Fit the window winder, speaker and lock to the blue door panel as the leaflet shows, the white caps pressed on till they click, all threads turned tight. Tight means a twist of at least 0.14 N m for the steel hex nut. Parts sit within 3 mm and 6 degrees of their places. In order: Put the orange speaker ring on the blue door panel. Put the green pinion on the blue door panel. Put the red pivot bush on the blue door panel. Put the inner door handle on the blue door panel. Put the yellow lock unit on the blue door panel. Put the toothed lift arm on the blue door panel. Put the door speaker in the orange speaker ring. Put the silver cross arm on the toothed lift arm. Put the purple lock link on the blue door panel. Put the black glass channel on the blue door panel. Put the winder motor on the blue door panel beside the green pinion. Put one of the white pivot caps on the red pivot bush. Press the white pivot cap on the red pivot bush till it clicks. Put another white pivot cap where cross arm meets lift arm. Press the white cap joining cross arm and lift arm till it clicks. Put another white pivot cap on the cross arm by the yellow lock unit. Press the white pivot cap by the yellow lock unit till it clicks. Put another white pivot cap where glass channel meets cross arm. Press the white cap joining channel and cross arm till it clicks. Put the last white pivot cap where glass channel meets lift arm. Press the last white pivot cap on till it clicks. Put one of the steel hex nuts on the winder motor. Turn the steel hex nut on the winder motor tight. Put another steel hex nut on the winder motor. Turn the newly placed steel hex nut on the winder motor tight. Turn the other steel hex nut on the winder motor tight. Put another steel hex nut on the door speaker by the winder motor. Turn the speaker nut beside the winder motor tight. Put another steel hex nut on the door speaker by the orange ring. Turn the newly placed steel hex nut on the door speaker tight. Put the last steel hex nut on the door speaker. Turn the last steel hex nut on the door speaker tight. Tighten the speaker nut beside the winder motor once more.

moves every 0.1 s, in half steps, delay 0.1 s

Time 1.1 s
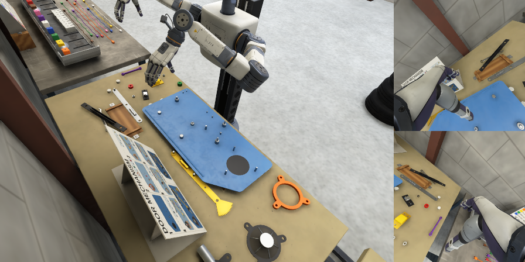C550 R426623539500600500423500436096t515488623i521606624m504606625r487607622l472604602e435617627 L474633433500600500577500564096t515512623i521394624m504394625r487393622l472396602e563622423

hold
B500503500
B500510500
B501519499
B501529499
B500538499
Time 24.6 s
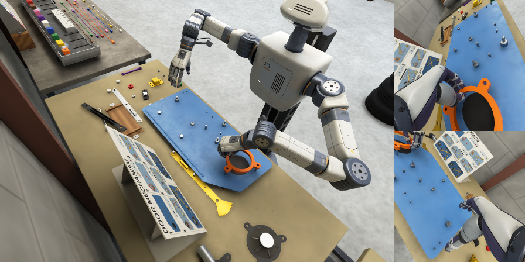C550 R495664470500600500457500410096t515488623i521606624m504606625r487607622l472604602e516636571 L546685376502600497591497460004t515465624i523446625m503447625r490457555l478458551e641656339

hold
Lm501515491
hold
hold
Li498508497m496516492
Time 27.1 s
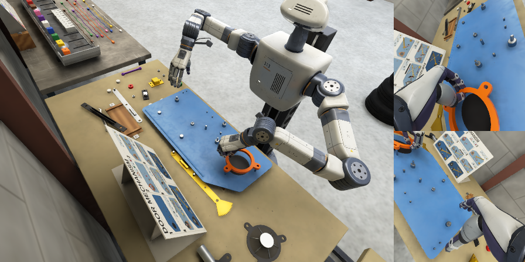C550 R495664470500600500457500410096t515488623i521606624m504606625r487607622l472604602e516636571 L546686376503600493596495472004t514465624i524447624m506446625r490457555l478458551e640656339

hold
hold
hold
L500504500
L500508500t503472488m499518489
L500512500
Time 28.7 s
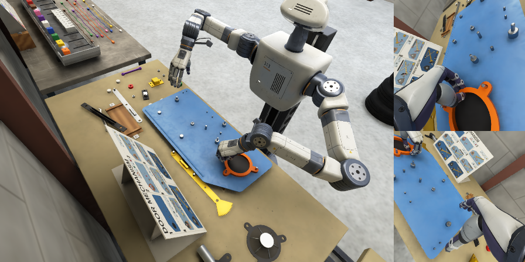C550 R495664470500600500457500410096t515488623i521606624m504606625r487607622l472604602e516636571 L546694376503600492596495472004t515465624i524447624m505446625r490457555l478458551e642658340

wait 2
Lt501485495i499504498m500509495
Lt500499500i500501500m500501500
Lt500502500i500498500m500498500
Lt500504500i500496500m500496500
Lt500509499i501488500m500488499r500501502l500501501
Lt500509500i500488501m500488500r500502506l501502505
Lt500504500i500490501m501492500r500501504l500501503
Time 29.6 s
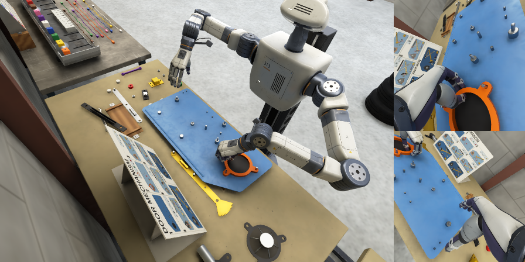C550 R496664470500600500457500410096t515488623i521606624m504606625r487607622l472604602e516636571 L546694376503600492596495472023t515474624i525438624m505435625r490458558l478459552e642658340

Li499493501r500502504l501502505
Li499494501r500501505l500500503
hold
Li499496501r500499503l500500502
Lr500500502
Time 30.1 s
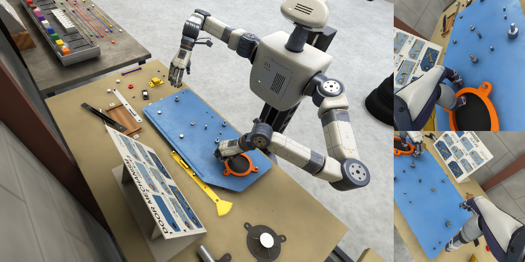C550 R496663470500600500457500410096t515488623i521606624m504606625r487607622l472604602e516636571 L546694376503600492596495472027t515474624i523432625m506433625r490459565l478460558e642658340

L500494500
L499480498l501500501
L499458498i501500500
L500438500i501502499l501501501
L501426502i501503499
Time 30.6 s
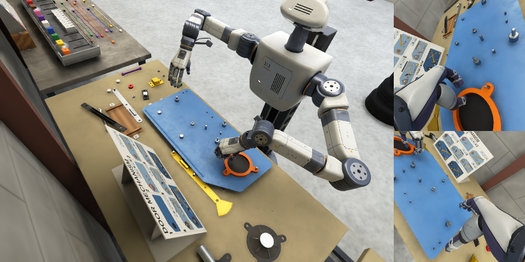C550 R495664470500600500457500410096t515488623i521606624m504606625r487607622l472604602e516636571 L546687376503600492596495473028t515474624i524431626m506433625r490460566l479460559e641655339

L498420501i500502500
L498428501
L500444500
L500466500
hold
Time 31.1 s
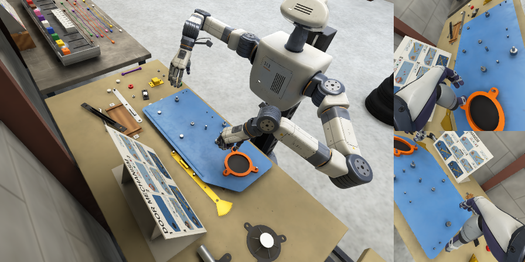C550 R496664470500600500457500410096t515488623i521606624m504606625r487607622l472604602e516636571 L546671376503600492596495472027t515474624i524433626m506433625r490460566l479461559e637649338

L499496498
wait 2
Rm500499500
Ri498500500m500485500r500492501l500498501
Ri496500500m500453485r500462496l502480507
Ri495500500m501445465r502437471l505448498
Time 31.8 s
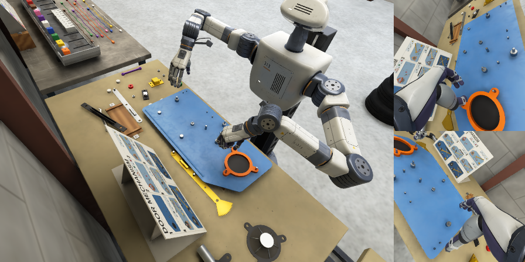C550 R496664470500600500457500410093t515488623i519606624m504587624r487594623l472599605e516636571 L546671376503600492596495473027t515474624i524433626m506433625r490460566l479461559e637649338

Rm502457453r502446450l507438471
Ri498500500m502481464r502472451l505458452
Rr501495472
Rm501499494l500500484
Rm500500498r500501497l501500498
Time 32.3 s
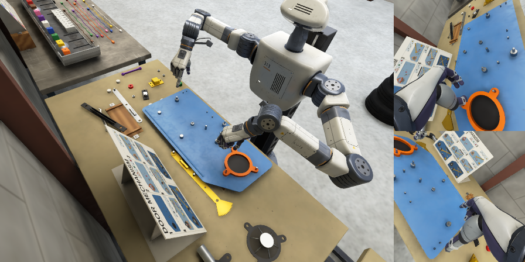C550 R496664470500600500457500410071t515488623i516605624m506543576r490540568l478539563e516636571 L546671376503600492596495473027t515474624i524433626m506433625r490460566l479461559e637649338

R498504513t500511501i500489501r500500498l501500497 L511498495502496499500
R494510535500498500500r500500499 L533494484504488501500
R489520566500496500500t500514501i500486501 L564488468507478502500
R485528596500494500500t500512500i500487500 L592482453507470504500
R483536616500492500500t500513500i500487500 L612478443507464504500e643474511
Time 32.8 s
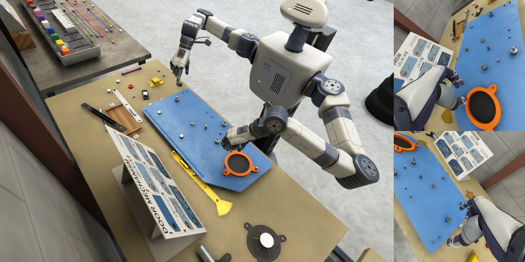C550 R494666479500600500458500409052t515501624i516592625m506544575r490540566l479539560e527637580 L554670371502600496598497482027t515474624i524433626m506433625r490460566l479461559e651648338

R481538625500492500500t500513500i500488500 L621478438507460504500e661462527
R482542612500494500500t500512500i500490500e596510546 L621478436505458503500e653462542
R486542584500496500500t500509500i500495500e572508530 L614480440502460501500
R489546553500496500500t500502500i500496500e542508514 L594484451502468499500
R492546530t500502500 L568488463499476498500
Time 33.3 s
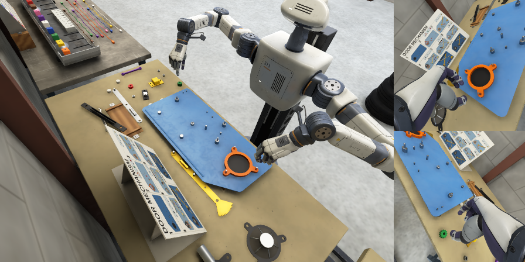C550 R490677505500600500463500407026t515519624i516576625m506544574r490540566l479539560e548639591 L584664356499600500598501518027t515474624i524433626m506433625r490460566l479461559e687639348

R496552514i500497500 L541492477499486498500
R499556504t500509499i500490499m500500498r500500498l500500498
R501556502t500503500i500497500m500500499r500500499l500501500
R500552500t500499500i499502500m500500501r500500501l500500501
R500538500m500500501r500500501l500500501
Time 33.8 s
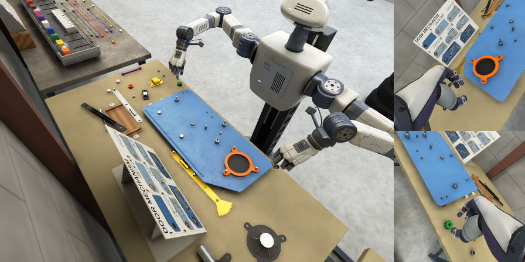C550 R489689507500600500464500407018t515523624i516569625m506543573r490540565l479539559e550638591 L590663353500600500597500524027t515474624i524433626m506433625r490460566l479461559e692637351

hold
R500504500t500499500
hold
R500500500
R500502500
R500512500
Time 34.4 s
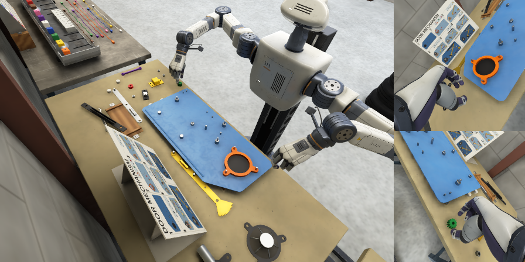C550 R489693507500600500464500407024t515520624i515574625m506543574r490540566l479539560e550638591 L589663353500600500597500524027t515474624i524433626m506433625r490460566l479461559e692637351

R500520500
R500526500
R500524500e499508498
R500522500e498506499
R500518500
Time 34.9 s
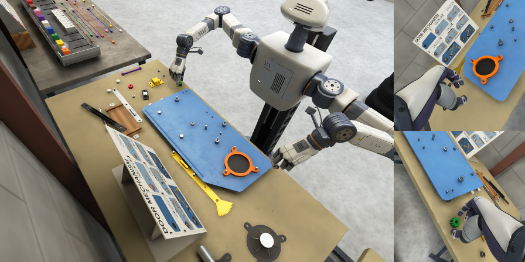C550 R489699507500600500464500407024t515520624i515574625m506543574r490540566l479539560e549639591 L589663353500600500597500524027t515474624i524433626m506433625r490460566l479461559e692637351

R500514500
hold
hold
hold
Rt500505500i500495500
hold
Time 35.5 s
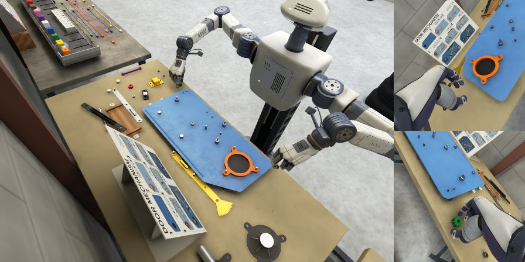C550 R489700507500600500464500407023t515520624i515573625m506543574r490540566l479539560e549638591 L589663353500600500597500524027t515474624i524433626m506433625r490460566l479461559e692637351

Rt500505500i500495500
Rt500504500i500495500
Rt500504500i500495500
Rt500504500i500495500
Rt500504500i500495500
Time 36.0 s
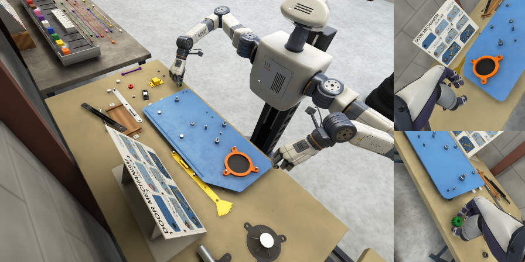C550 R489700507500600500464500407012t515527625i515566626m506543574r490540566l479539560e549638591 L589663353500600500597500524027t515474624i524433626m506433625r490460566l479461559e692637351

Rt500502499i500497499
Rt500507498i501492498m500500498r500500498l500500499
Rt501513496i502487496m500500497r500500497l501500497
Rt501514496i502487496m500500497
Rt501515496i502486496m500500497r500500497l501501497
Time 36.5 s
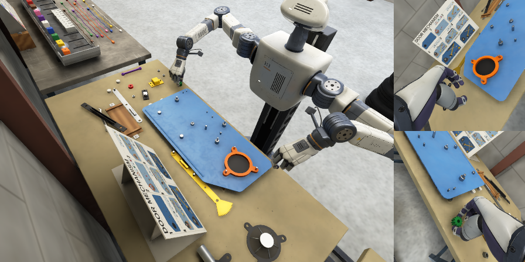C550 R489700507500600500464500407010t515529624i515564625m506543571r490540563l479539557e549638591 L589663353500600500597500524027t515474624i524433626m506433625r490460566l479461559e692637351

Rm500500497r500500497l501500497
Rt501514497m500500497
Rm500500497r500500497l500500498
hold
Rm500500497r500501497l500500498
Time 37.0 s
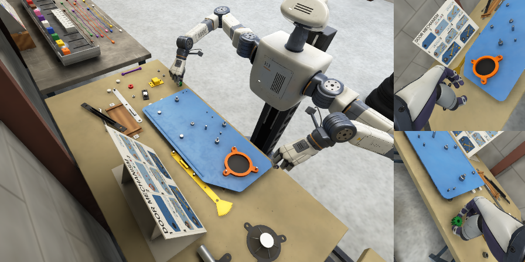C550 R489700507500600500464500407010t516529624i515564625m506544567r490540559l479540553e549638591 L589663353500600500597500524027t515474624i524433626m506433625r490460566l479461559e692637351

hold
Rm500500497l500501498
R500498500
R500484500m500501498r500501499
R500466500
R500442500
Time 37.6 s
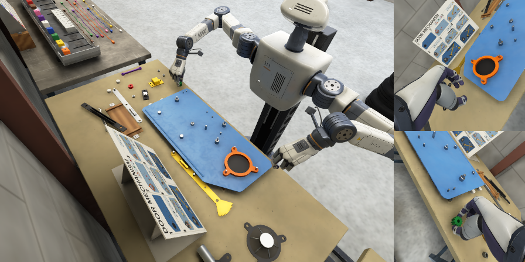C550 R489698507500600500464500407010t516529624i515564625m506544563r490541557l478541552e549638591 L589663353500600500597500524027t515474624i524433626m506433625r490460566l479461559e692637351

R501422498t500513496r499501499l500501499
R504398493e498508501
R509390483500498500500e484508494
R526410455500492500500e465506488
R542442425502488499500
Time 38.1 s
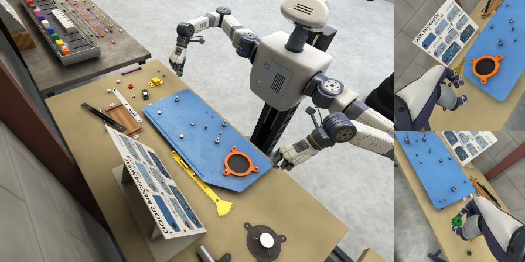C550 R491674503500600500465500406010t515529624i515564625m506545563r490542556l478542551e547639590 L590663353500600500597500524027t515474624i524433626m506433625r490460566l479461559e692637351

R556474395502484499500
R564492380499482498500
R571500374499480498500
R571500374500480500500
R572500374500480500500
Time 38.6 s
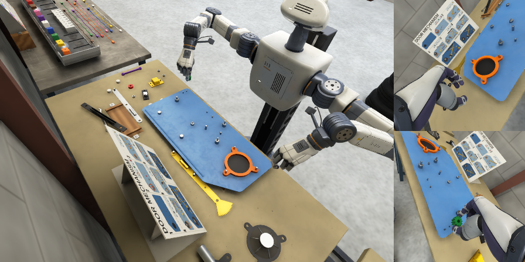C550 R507671475500600501480501402010t515529624i515564625m506545563r490542556l478542551e524637578 L590663353500600500597500524027t515474624i524433626m506433625r490460566l479461559e692637351

R572502372498480501500
R571502374498480499500
R572500374498480499500e403486358
R572498374500480500500e413480344
R571500374500480500500e431484335
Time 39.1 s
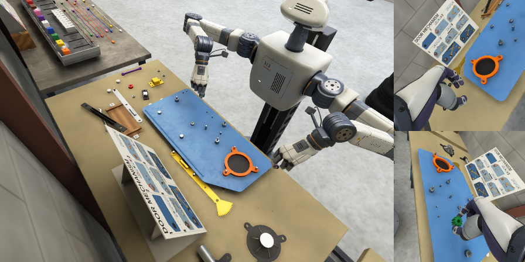C550 R523671447500600501495501400010t515529624i515564625m506545563r490542556l478542551e498634546 L589663353500600500597500524027t515474624i524433626m506433625r490460566l479461559e692637351

R571500374498480501500e450488333
R569502377498480501500e469490334
R562506394498482501500e483496361
R550512416498486501500e495500393
R532522446498492499500
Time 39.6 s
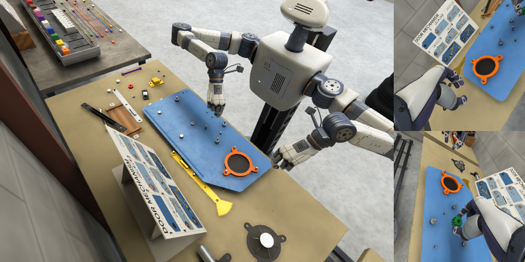C550 R540672416500600501512501401010t515529624i515564625m506545563r490542556l478542551e490632509 L590663353500600500597500524027t515474624i524433626m506433625r490460566l479461559e692637351

R516528470 L501500502
R508534485499498498500
R504540493500498500500
R503544495
R502548499
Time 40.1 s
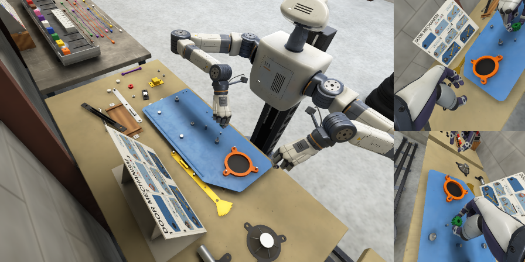C550 R543680412500600501515501401010t515529624i515564625m506545563r490542556l478542551e491637503 L590663353500600500597500524027t515474624i524433626m506433625r490460566l479461559e692637351

R500546500
R499542502 L500500500
R498526501
R500510500
hold
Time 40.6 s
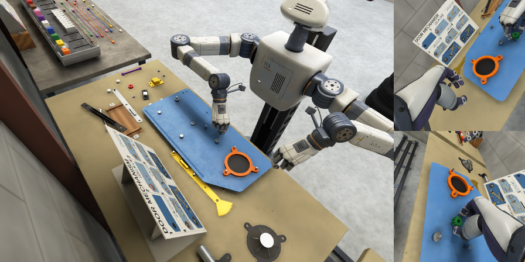C550 R543689412500600500515500401010t515529624i515564625m506545563r490542556l478542551e491641504 L590663353500600500597500524027t515474624i524433626m506433625r490460566l479461559e692637351

hold
R500502500498500501500
R500506500
hold
hold
hold
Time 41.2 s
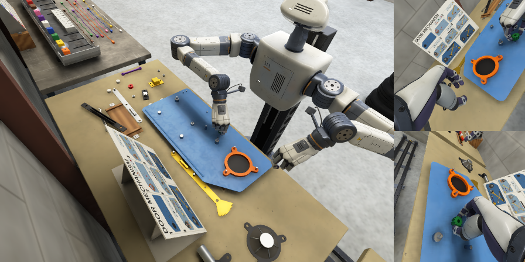C550 R543690412500600500515500401010t515529624i515564625m506545563r490542556l478542551e491642504 L590663353500600500597500524027t515474624i524433626m506433625r490460566l479461559e692637351

R501504502
R501508502
R500512500
R500514500
R500516500
R500516500
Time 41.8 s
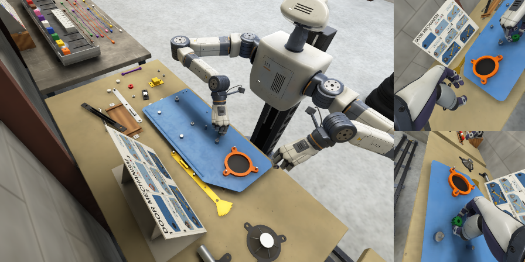C550 R543692412500600500515500401010t515529624i515564625m506545563r490542556l478542551e491644504 L590663353500600500597500524027t515474624i524433626m506433625r490460566l479461559e692637351

R500512500
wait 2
Rt501510498i502489497r500501500
Rt500503499i500496499
Rt500499500i500501500r500499500
Rt500497500i500503500r500499500
Rt500495500i500505500
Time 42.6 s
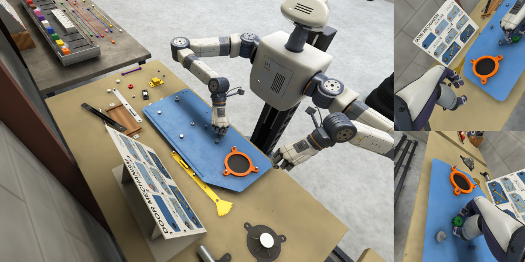C550 R543694412500600500515500401013t515527624i515566626m506545563r490542556l478542551e491645504 L590663353500600500597500524027t515474624i524433626m506433625r490460566l479461559e692637351

Rt500492500i500508500m500501503r500499504l500499503
Rt500495500i500506500m500498507
Ri500504500m500498508r500499507l501498506
Rm500499507l501499503
Rm500501505r500500504
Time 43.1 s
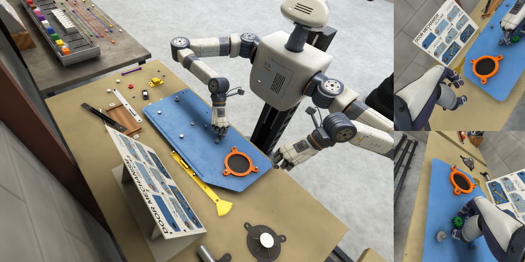C550 R543694412500600500515500401023t515520624i515573625m506543571r490540563l478539556e491645504 L590663353500600500597500524027t515474624i524433626m506433625r490460566l479461559e692637351

Rm500501503r500500502l500500502
Rr500500502
Rr500500502
Rl500500502
R500498500
R500484500l501500501
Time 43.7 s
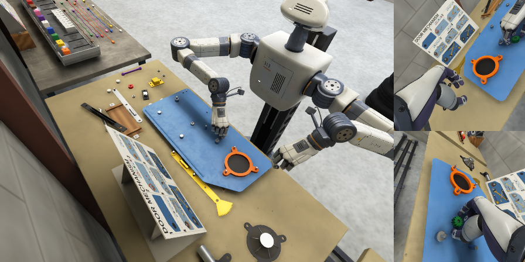C550 R543694412500600500515500401023t515520624i515573625m506544574r490540566l478539559e491645504 L590663353500600500597500524027t515474624i524433626m506433625r490460566l479461559e692637351

R500468500e499476498
R500448500e499460496
R500432500
R500422500
R500420500
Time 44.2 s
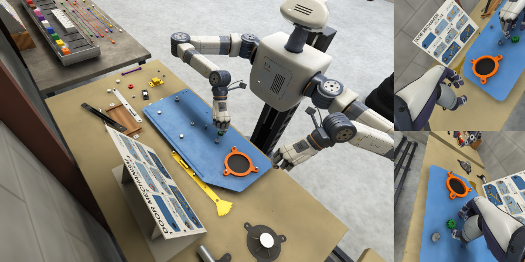C550 R543679412500600499515499401023t515520624i515573625m506544574r490540566l479539559e491636504 L590663353500600500597500524027t515474624i524433626m506433625r490460566l479461559e692638351

R500436500
R500454500
R500478500
hold
hold
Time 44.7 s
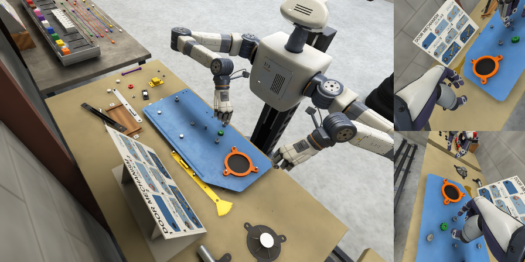C550 R543671412500600500515500401023t515520624i515573625m506544574r490540566l479539559e491631504 L590663353500600500597500524027t515474624i524433626m506433625r490460566l479461559e692638351

hold
R481502512500506500500t500498500i500502500
R457502530500516500500
R425502550500526500500
R407502566500534500500e505500605
R391502575500540500500
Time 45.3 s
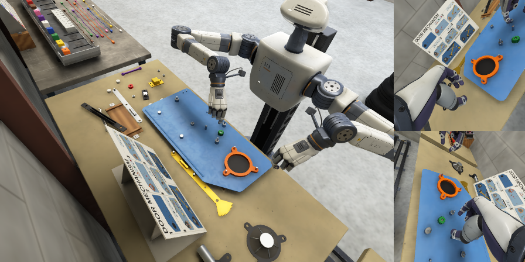C550 R530671420500600499499499400026t515519624i515575626m506544574r490540566l479539559e491632518 L590663353500600500597500524027t515474624i524433626m506433625r490460566l479461559e692638351

R386502580501542502500
R383504582502542501500
R382504580502542499500
R382504580500544500500
R383504582500544500500e538504585
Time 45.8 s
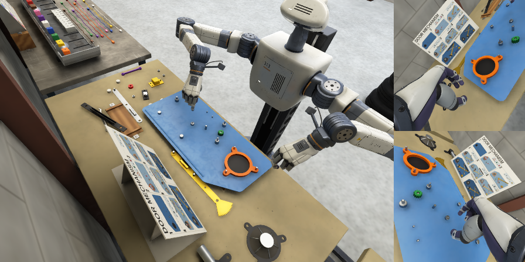C550 R502672440500600500464500407026t515519624i515575626m506544574r490540566l479539559e498635545 L590663353500600500597500524027t515474624i524433626m506433625r490460566l479461559e692637351

R383504582501542502500e537502573
R380502580502542501500e533504559
R382504580502542501500e529506548
R382504580500544500500e527506540
R383504582500544500500e522504531
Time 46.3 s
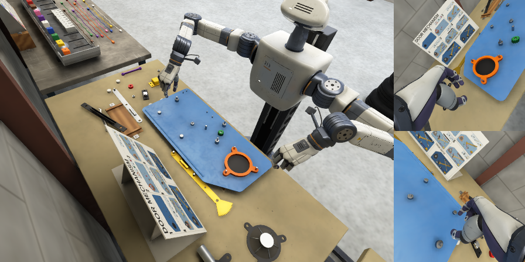C550 R475673458500600500436500424026t515519624i515575626m506544574r490540566l479539559e506636559 L590663353500600500597500524027t515474624i524433626m506433625r490460566l479461559e693637351

R383504582501544502500e517500522
R383502582501544502500
R382502580501542502500
R384504579500542500500
R382504580501544502500
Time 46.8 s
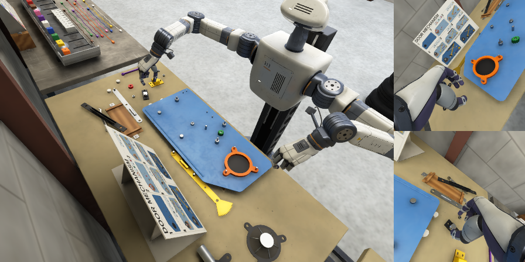C550 R444674480500600500411500455026t515519624i515575626m506544574r490540566l479539559e508636562 L590663353500600500597500524027t515474624i524433626m506433625r490460566l479461559e692637351

R388506578501542502500
R394508572501538502500
R420516553501528502500
R447526533502520501500
R472536517502512501500
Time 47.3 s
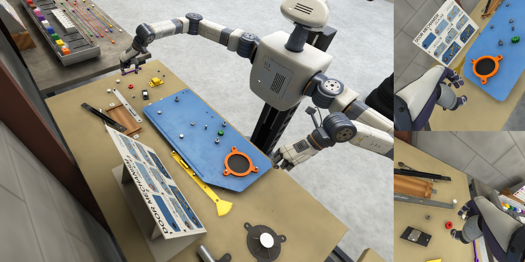C550 R421677496500600500402500482026t515519624i515575626m506544574r490540566l479539559e505637558 L590663353500600500597500524027t515474624i524433626m506433625r490460566l479461559e692637351

R484544509
R493552504e501504502
R498554501e499502502
R500552500
R502544499
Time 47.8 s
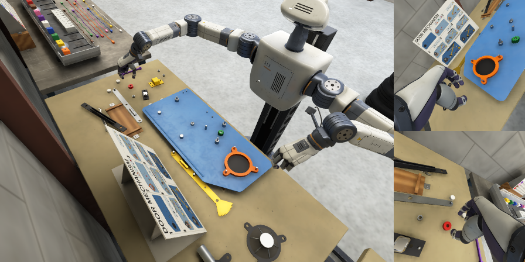C550 R419688497500600501401500485026t515519624i515575626m506544574r490540566l479539559e505639557 L590663353500600500597500524027t515474624i524433626m506433625r490460566l479461559e692637351

R500528500
hold
hold
hold
R501512498498502501500
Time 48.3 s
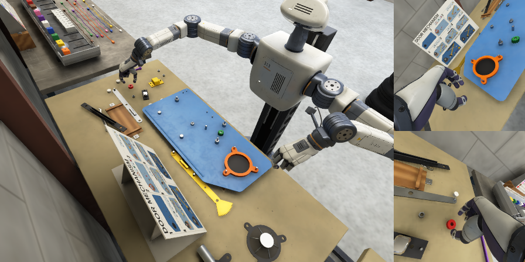C550 R419693497500600501401500485026t515519624i515575626m506544574r490540566l479539559e505639557 L590663353500600500597500524027t515474624i524433626m506433625r490460566l479461559e692637351

R504526499
R502530501
R501526502
R500522500
R502520499
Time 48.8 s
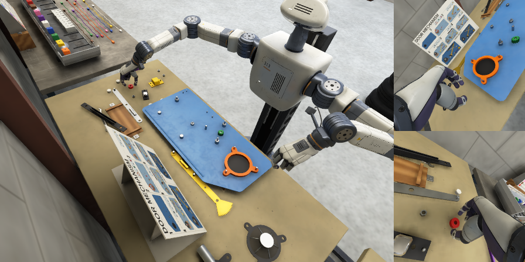C550 R419699497499600500401499486026t515519624i515575626m506544574r490540566l479539559e505641557 L590663353500600500597500524027t515474624i524433626m506433625r490460566l479461559e692637351

hold
hold
R500500500
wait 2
Rt500505500i500495500
hold
Rt500505500i500495500
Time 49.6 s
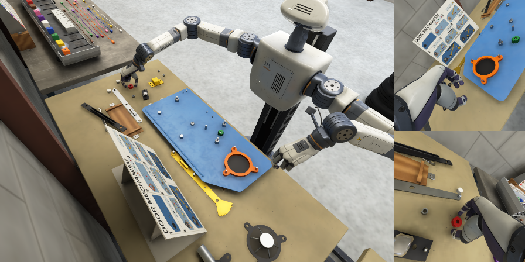C550 R420700497499600500401499486021t515522624i515572626m506544574r490540566l479539559e505641557 L590663353500600500597500524027t515474624i524433626m506433625r490460566l479461559e692637351

Rt500504500i500494500
Rt500504500i500494500
R500502500499500498500t500504500i500494500
Rt500504500i500494500
Rt500502500i500496499
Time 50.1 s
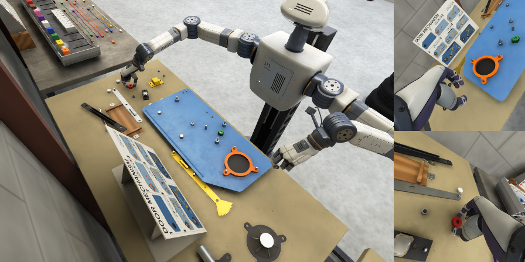C550 R420700497500600499401500486014t515526625i515566626m506544574r490540566l479539559e505641557 L590663353500600500597500524027t515474624i524433626m506433625r490460566l479461559e692637351

R500502500t500507498i501491497m500500498r500500498l500500499
Rt501513496i502486495m500500497r500500497l500500497
Rt501514496i502486496m500500497
Rt502515496m500500497r500500497
Rm500500497r500500497l501501498
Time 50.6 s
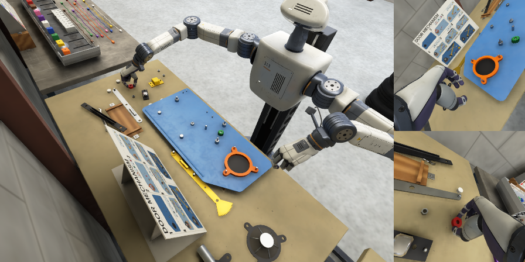C550 R420700497500600500401500486012t514527624i515564625m507544571r490540563l479539556e505641557 L590663353500600500597500524027t515474624i524433626m506433625r490460566l479461559e692637351

Rm500500497l501501498
Rm500500497r500500497l501501498
Rm500500497l500500498
Rm500500497r500501497l500500498
hold
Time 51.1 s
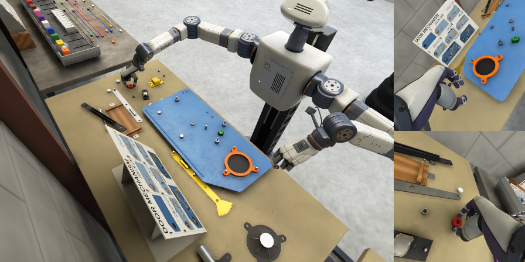C550 R420700497500600499401500486012t515527624i515564625m507544566r490541559l479540553e505641557 L590663353500600500597500524027t515474624i524433626m506433625r490460566l479461559e692637351

Rm500500497r500501498l500501498
R500498500
R500486500
R500466500m500501499r500501499
R500440500
R500418500
